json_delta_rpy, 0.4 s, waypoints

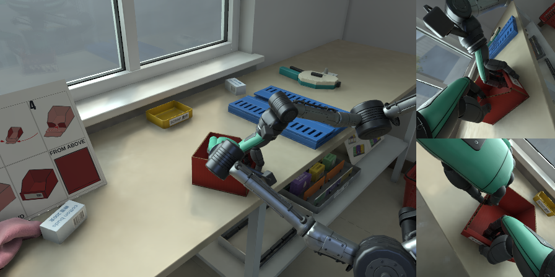R 566 22 819, -22 9 -97, 98 1 -22, 6, tips 15 35 123, 20 56 123, 5 57 123, -12 57 120, -28 59 109. L 632 85 872, 38 -28 -88, -4 95 -32, 0, tips 16 -42 122, 17 -54 123, 7 -45 63, -10 -43 56, -22 -41 51. Base. Camera 385 792 1410, 32 -80 -51, -93 -37 0

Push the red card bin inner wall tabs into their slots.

{"right": {"position": {"x": 1.9, "y": 0.7, "z": -6.0}, "rotation": {"roll": -0.2, "pitch": 0.7, "yaw": 0.2}, "grip": 0.00, "thumb": {"thumb_x": 1.2, "thumb_y": 5.3, "thumb_z": -0.7}, "index": {"index_x": -0.2, "index_y": -2.1, "index_z": -1.2}, "middle": {"middle_x": -1.0, "middle_y": 0.0, "middle_z": 0.0}, "ring": {"ring_x": -0.3, "ring_y": 1.2, "ring_z": 1.0}, "little": {"little_x": 0.0, "little_y": -1.0, "little_z": 0.0}}, "left": {"position": {"x": -1.5, "y": -1.3, "z": -10.0}, "rotation": {"roll": 0.2, "pitch": 1.7, "yaw": -0.1}, "thumb": {"thumb_x": 10.6, "thumb_y": -23.1, "thumb_z": -11.1}, "index": {"index_x": 7.0, "index_y": 29.7, "index_z": -18.9}, "middle": {"middle_x": -0.1, "middle_y": 0.1, "middle_z": 0.6}, "ring": {"ring_x": -0.1, "ring_y": -0.2, "ring_z": -0.1}, "little": {"little_x": 0.8, "little_y": 0.2, "little_z": 0.8}}, "base": {"forward": 0.3, "left": 0.0, "turn_left": 0.0}}
